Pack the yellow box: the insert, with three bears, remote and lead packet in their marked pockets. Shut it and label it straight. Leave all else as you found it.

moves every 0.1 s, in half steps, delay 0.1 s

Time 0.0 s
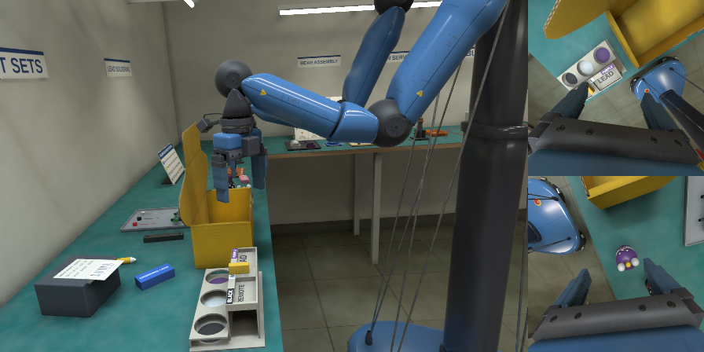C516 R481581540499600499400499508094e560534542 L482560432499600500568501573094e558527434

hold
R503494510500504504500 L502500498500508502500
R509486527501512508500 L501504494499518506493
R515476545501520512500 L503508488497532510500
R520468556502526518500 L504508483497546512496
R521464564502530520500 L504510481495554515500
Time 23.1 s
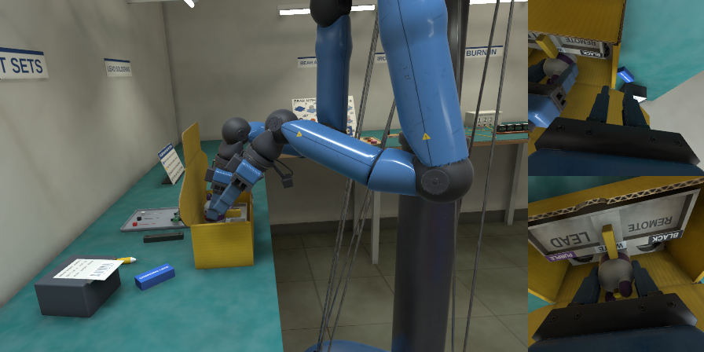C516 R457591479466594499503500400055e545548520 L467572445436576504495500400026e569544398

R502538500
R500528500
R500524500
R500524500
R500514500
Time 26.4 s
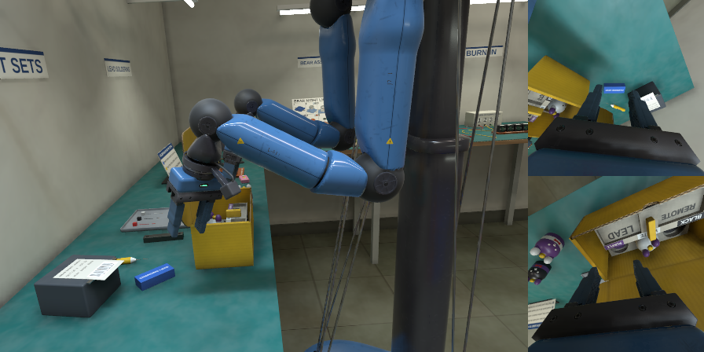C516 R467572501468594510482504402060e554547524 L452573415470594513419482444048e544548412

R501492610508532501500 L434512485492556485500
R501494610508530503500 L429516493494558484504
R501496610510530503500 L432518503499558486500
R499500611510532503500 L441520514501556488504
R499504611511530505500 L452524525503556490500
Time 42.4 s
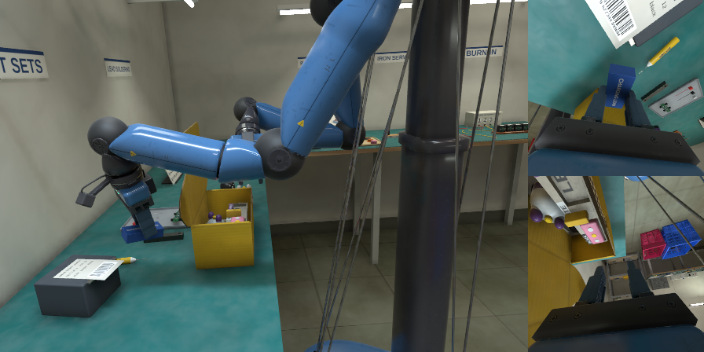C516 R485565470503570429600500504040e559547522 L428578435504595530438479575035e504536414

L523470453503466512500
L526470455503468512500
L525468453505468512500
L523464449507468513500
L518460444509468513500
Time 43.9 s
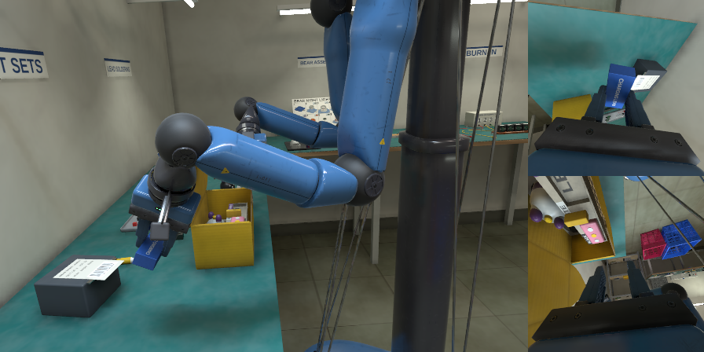C516 R485565470503570429600500504040e559547522 L445569394460584537410457499035e536547406

L500500500
hold
hold
hold
hold
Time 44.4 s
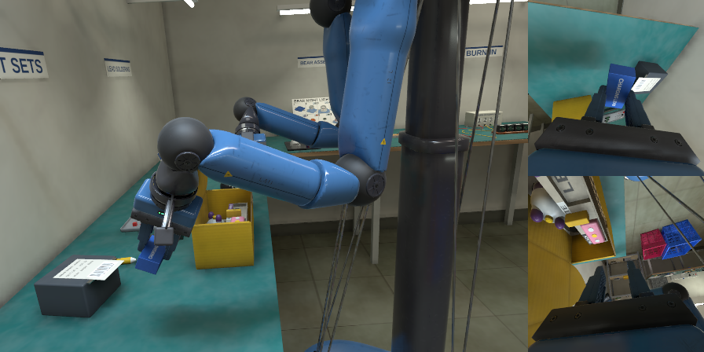C516 R485565470503570429600500504040e559547522 L445570394460584536409458497035e536547407

L500498500
hold
hold
hold
B493498500
B481494500
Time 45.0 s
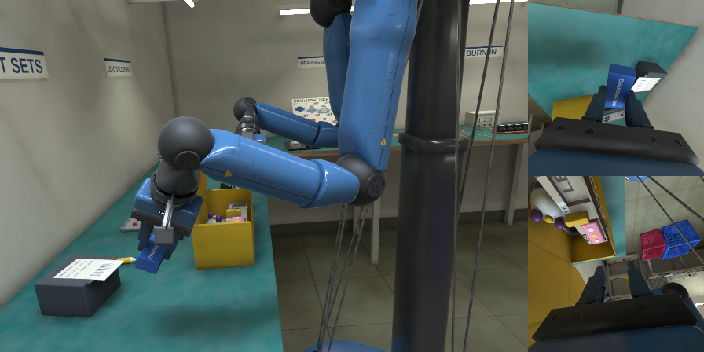C516 R485565470503570429600500504040e559547522 L446570394460584536409458497035e536547407

B467489500
B455485501
L515490505 B447483501
B445482500
B446482500
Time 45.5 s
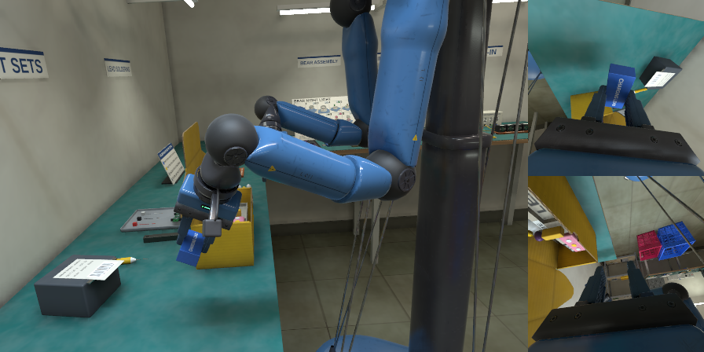C516 R504565477503570429600499504040e578547529 L465570400460584536409458497035e556547413

B451483501
B459486501
B470490500
B483495500
hold
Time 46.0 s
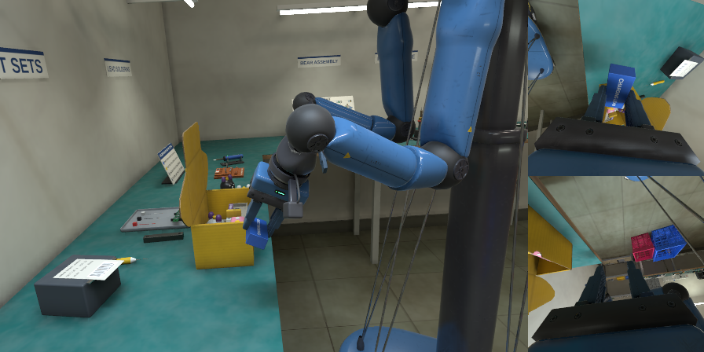C516 R530565486503570429600500504040e603547538 L491570410460584536409458497035e581547423

hold
hold
hold
hold
hold
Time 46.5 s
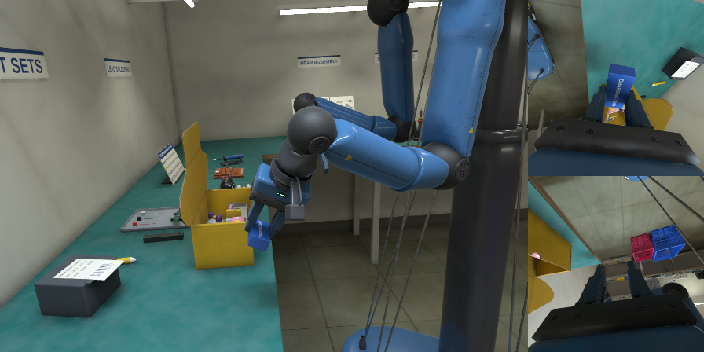C516 R529565486503570429600499504040e604547538 L490571409460584536409458497035e582547423

hold
hold
hold
hold
R488504515504506496500 L495496525500500496500
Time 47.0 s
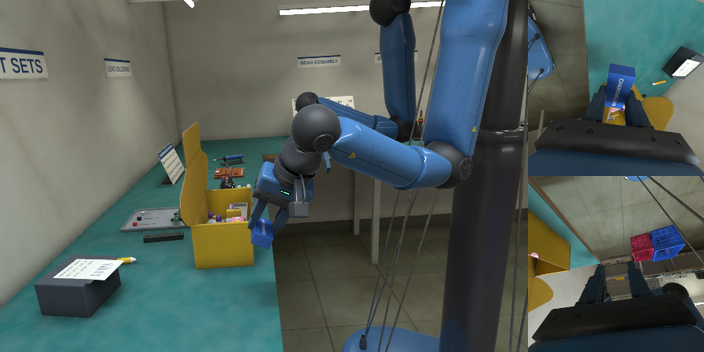C516 R530565486503570429600500504040e604547538 L492570410460584536409458497035e582547423

R477506533509514491505 L491490551501500494500
R467510548513522489500 L486488574501500490500
R456512557517528486508 L481490590501500486500
R450514561516528484500 L478494597501500486500
R450514561516530484511 L478496597503500486500
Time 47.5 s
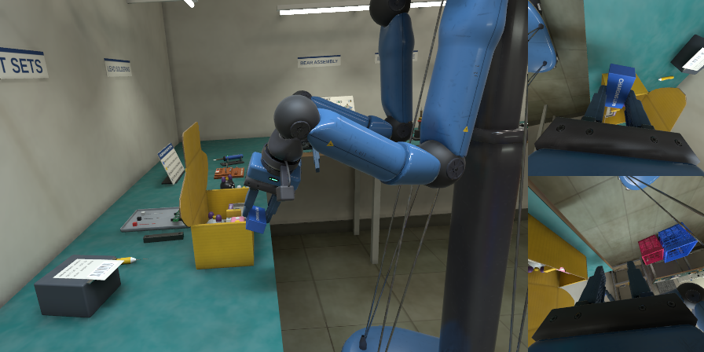C516 R523567496499576436599491488040e599547537 L488568425467587536406465497035e579547424

R452514559517532486500 L478498597503500486500
R454512559515530488515 L480500597501502486500
R454512561515530488500 L480504599501502488500
R452512561515532490503 L480508599503500488500
R452514561515534490500 L480510597503500486500
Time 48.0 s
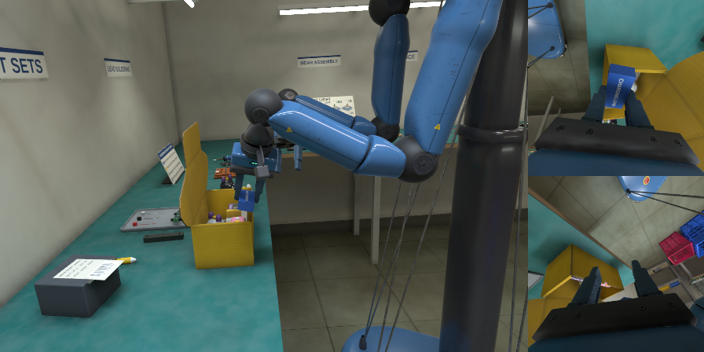C516 R509571513493585448589482458055e589548537 L482568452479591536402478497035e569544429

R452514559513534491503 L480514595501500486500
R452512559513534493500 L480520595501500486500
R452512561514534495503 L480524595501500488500
R452512561512534497500 L479526591501500488500
R452510561512534497504 L483528584501500488500
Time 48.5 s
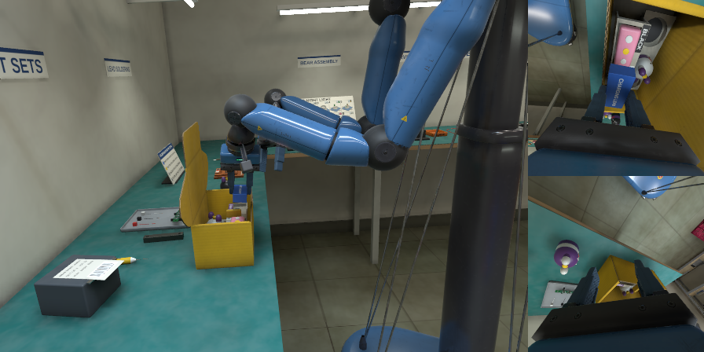C516 R496575530485592463569483429064e579547539 L477574480492593537400492497035e557539438

R452510561512536497500 L487526568501500490500
R454512561510536499503 L489520545501500494500
R454510561510536501500 L494508523
R452508559510536501503
R454510559508536501500
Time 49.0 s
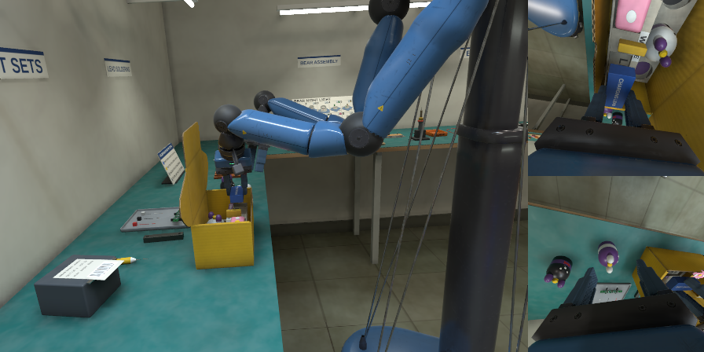C516 R482578548478595479540489409071e570545542 L473580496499593537400500497035e548534446

R454510561508536503503
R452510561508534503500
R452510561507534505504
R452510561507536507500
R456508557507534507500 L500500500
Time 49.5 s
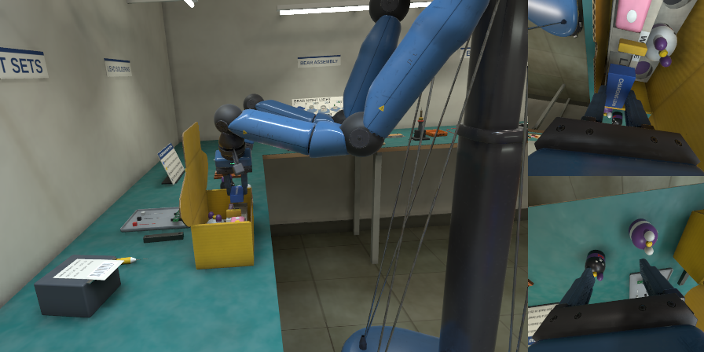C516 R469581565471596494507496400081e561542545 L473579496499593537400500497035e548534446

R467506546505526506500
R477504531503518506500
R488502515502510504500
hold
hold
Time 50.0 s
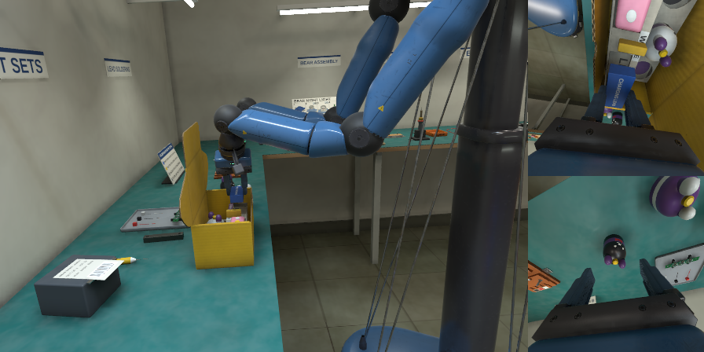C516 R460583576466594505485500401081e555540548 L473580496499593537400500497035e548534446

hold
hold
R502498500
hold
hold
R502500500
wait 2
L502518500
L506534499500498500500
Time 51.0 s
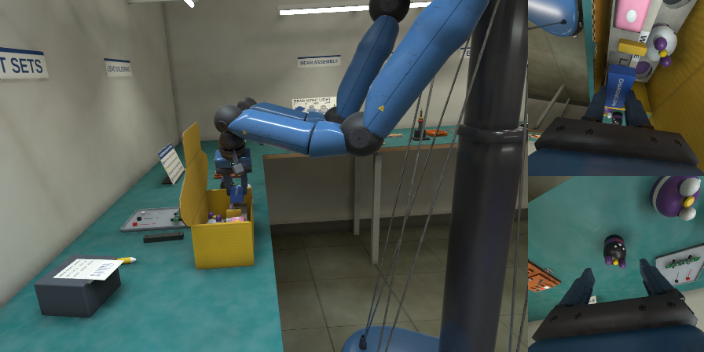C516 R461583576466594505485500401081e556540548 L473580496499593537400500497035e548534446

L504534500
L502528500
L502526500
L502522500
L500510500
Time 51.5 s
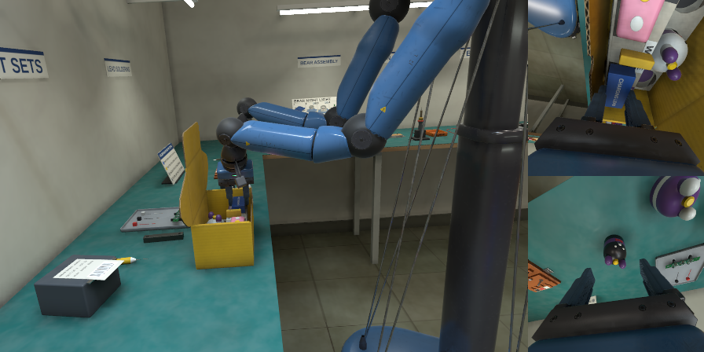C516 R461583576466594505485500401081e556540548 L474588496499593537400500496035e550535445

L500502500
hold
hold
L500500500500500500510
L500500500500500500505
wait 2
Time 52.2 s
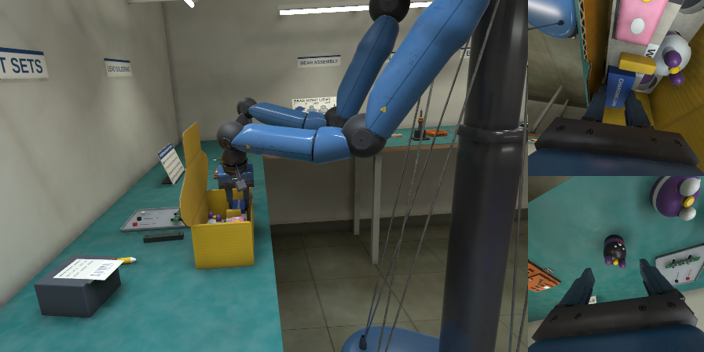C516 R461583576466594505485500401081e556540548 L474590496499593537400500496040e549535445

hold
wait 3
R500498498500508500500 L502474500
R500500496500518500500 L502450498
R500500496500526500500 L501436494500498500500
R500498496500530500500 L503432488500492502500
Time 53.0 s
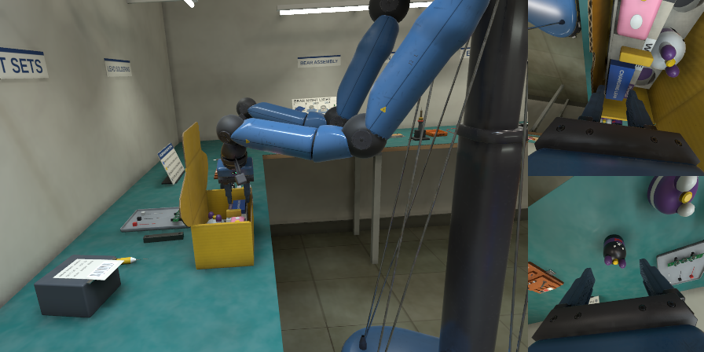C516 R461583575467594507478500402081e556540547 L474584496498593537400500496040e550535445

R500498496500524500500 L507440469500482504500
R500498496500516500500 L511454451501472506500
R500498498500510500500 L512472442501468508500
L514486440501466508500
L514492440503466508500
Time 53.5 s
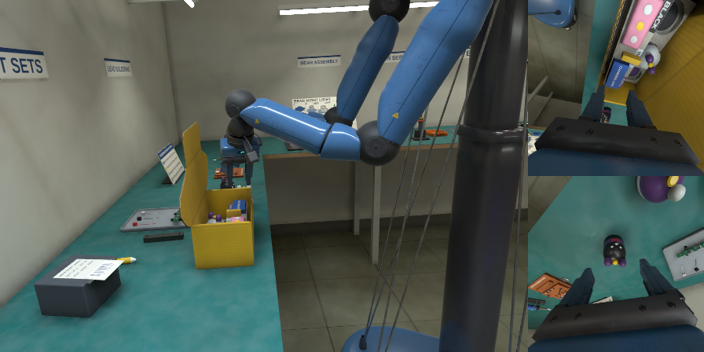C516 R460583575469594514460500408081e555540546 L476570486487592536403495477040e557539441

L514494440503466510500
L512496440505466510500
L512496440507468509500
L514494440507468509500
L514494440507468509500
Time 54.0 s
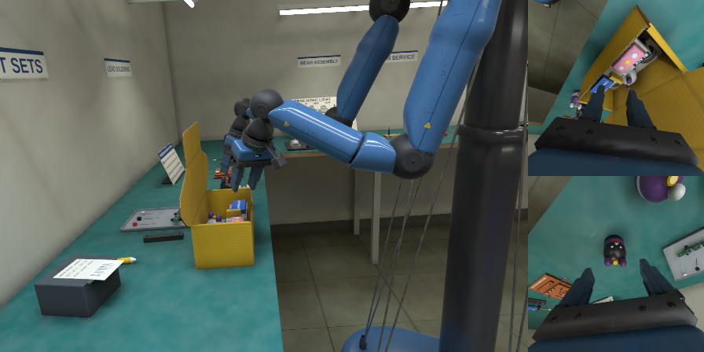C516 R460583575469594514460500409081e555540546 L480568469467589533416489446040e572545433

R502500500 L514498440509468511500
L514498440511468511500
L514498440513470511500
L512500440513470513500
L514502442515470512500
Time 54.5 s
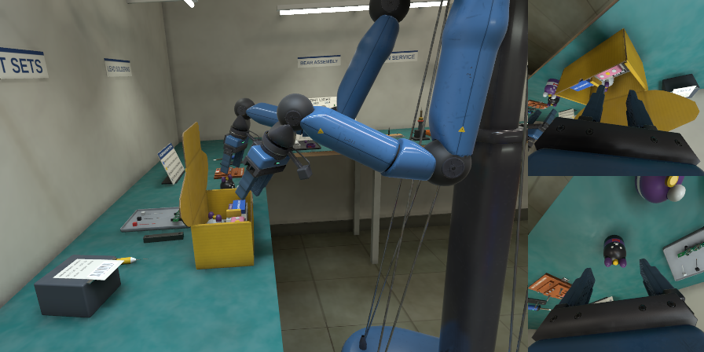C516 R461583575469594514460500409081e555540546 L483567452449581529438489422040e588548429

L514502442517472512500
L514504440517472512500
L514506444515474510500
L510504457513480509500
L507502469509486507500
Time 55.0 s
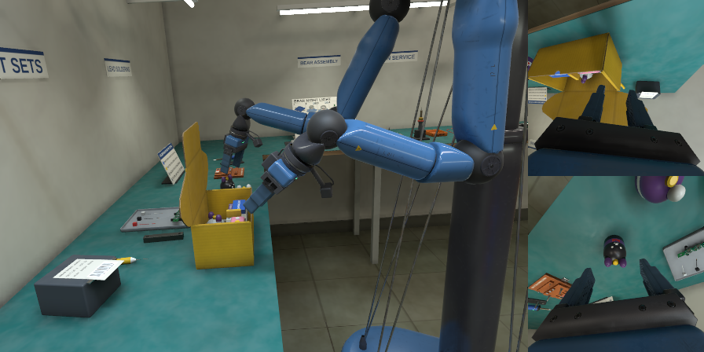C516 R461583575469594514460500409081e555540546 L487568435433570525462497407040e603547430

L505502485504492504500
hold
L500500500
hold
R500502500
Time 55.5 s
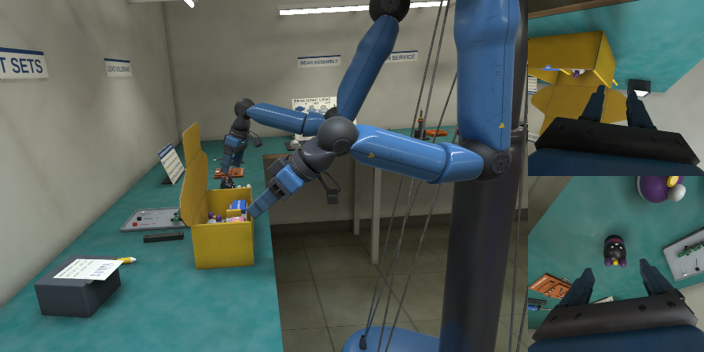C516 R461583575469594514460500409081e555540546 L488569431429567523469500405040e606547431

R496520504 L500500500
R491538507500498500496
R489546507
R489546507500500502494
R488546505
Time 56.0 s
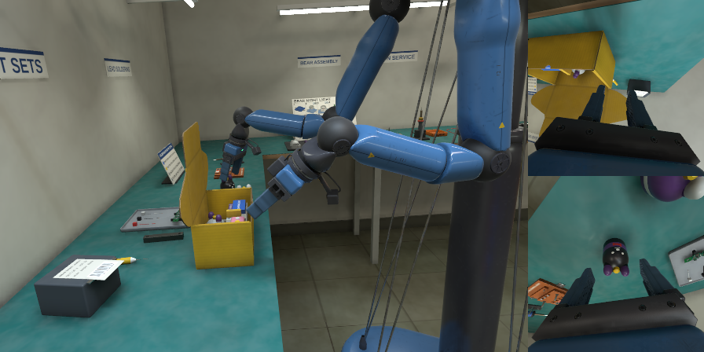C516 R459592576469594513460500408081e554540547 L488569431430567523469500405040e606547431

R488544505500500500494
R490540505
R492534503
R496520502
hold
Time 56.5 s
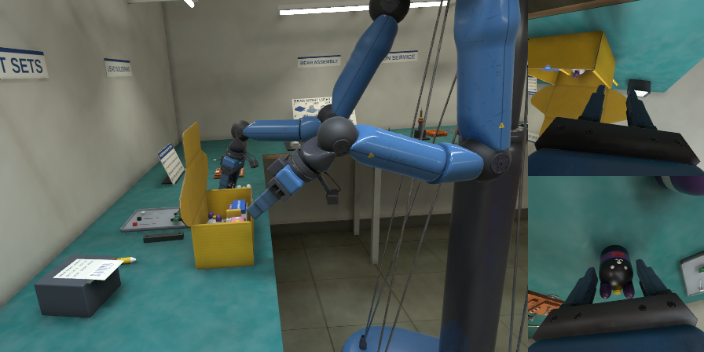C516 R456603577469594513460500408069e551538548 L488569431430567523469500405040e606547431

hold
R500498500500500500494
hold
hold
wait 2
R502500498500500500494
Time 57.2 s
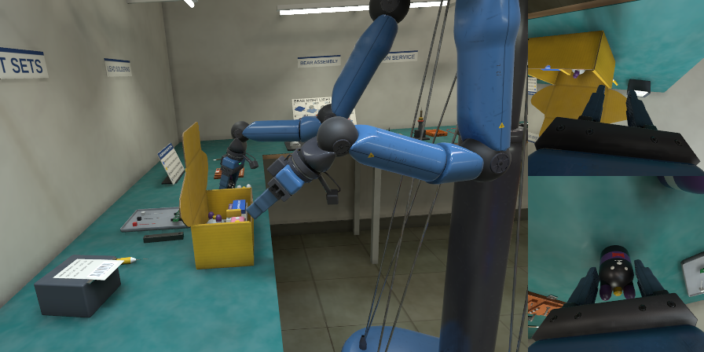C516 R456603577469594514460500408063e551538548 L488569431430567523469500405040e606547431

hold
R500500500500500500494
hold
R500498500500500500494
hold
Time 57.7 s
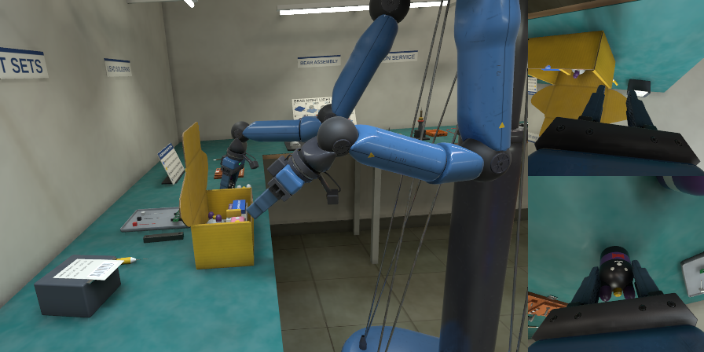C516 R456603577469594513460500408055e551538548 L488569431430567523469500405040e606547431

R500500500
hold
hold
R506474497
R512446495
R515426492
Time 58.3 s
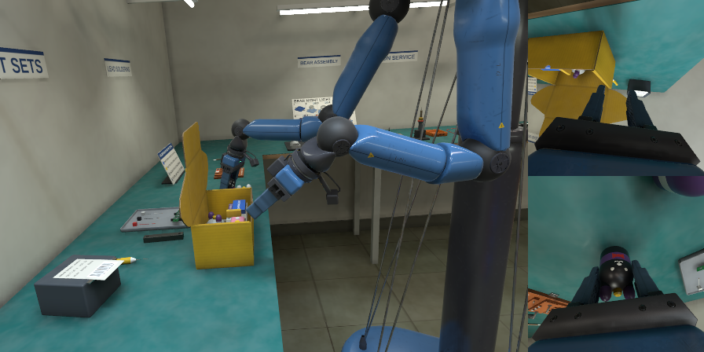C516 R457599577469594513460500408055e552538547 L488569431430567523469500405040e606547431

R517416488
R517420468500498500500
R512432444500494500500
R506454419500490498500
R500470403500486498500
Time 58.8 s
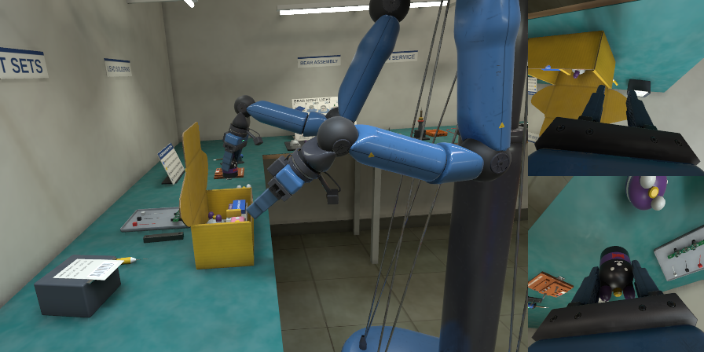C516 R461579567468594513463500407055e556541544 L488569431430567523469500405040e606547431

R497476398500486498500
R499478398498486498500
R499478398498486500500
R499480398500486500500
R499484396500484500500
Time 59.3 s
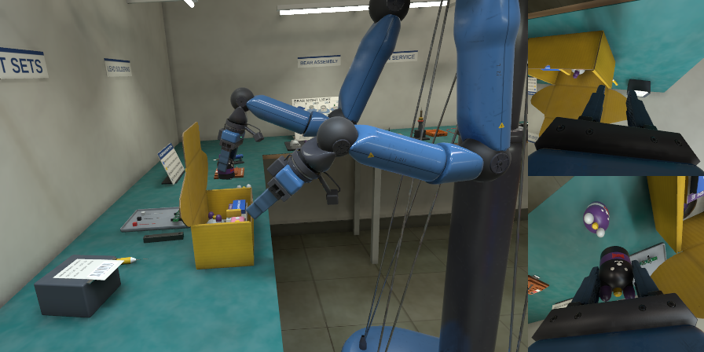C516 R460573539468594508476500403055e556541536 L488569431430567523469500405040e606547431

R499486396498484500500
R499490398498486500500
R499494398500486500500
R499498396500486500500
R499500396498486500500
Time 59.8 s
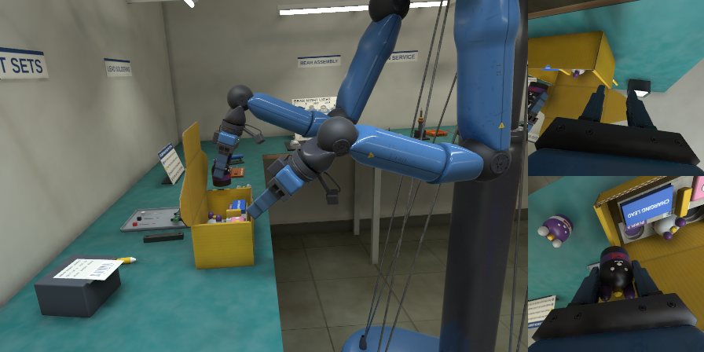C516 R460570510467594504490501401055e553539528 L488569431430567523469500405040e606547431

R501504395498486500500
R499506396500486500500
R499510398500486500500
R499512398498484502500
R500512400498486502500
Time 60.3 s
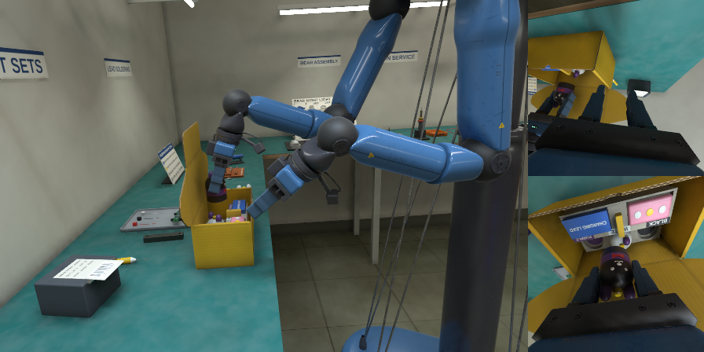C516 R460572480467594499503500400055e549535517 L488569431430567523469500405040e606547431

R500510403500486500500
R500508422500488500500
R500504446498492502500
R501502474
R501500494
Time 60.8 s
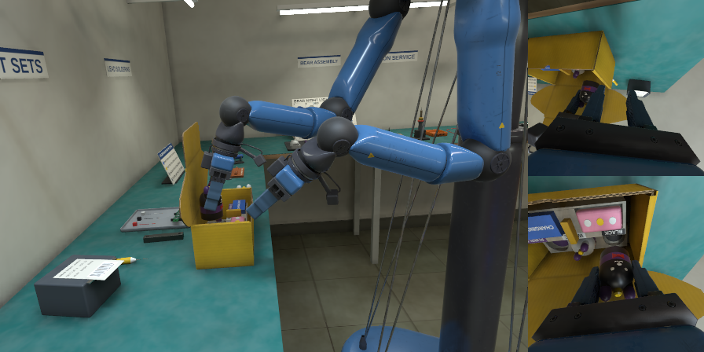C516 R459575459466594495514500401055e545530506 L488569431430567523469500405040e606547431

hold
hold
hold
hold
hold
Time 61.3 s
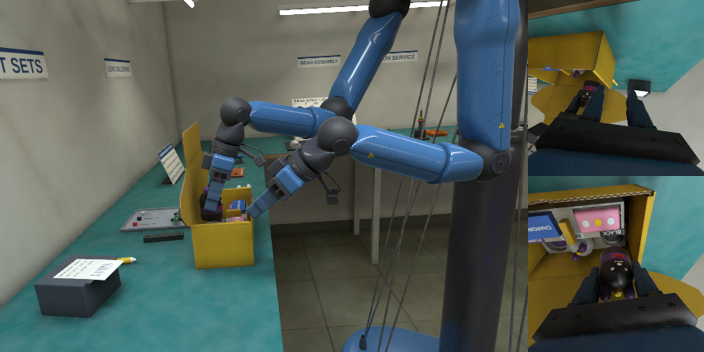C516 R459575459466594495514500401055e545530506 L488569431430567523469500405040e606547431

R500498502
hold
hold
R500500500
hold
